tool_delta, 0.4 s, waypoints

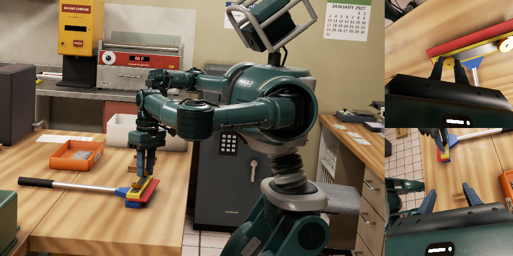R -99 381 1956, -1 75 -66, -100 0 1, 64. L -103 459 1744, 0 100 0, -63 0 -78, 26. Base. Camera 518, 1 18 98, 100 -7 0

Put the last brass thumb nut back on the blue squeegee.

R500500500 L500500503500500501513 B500500500
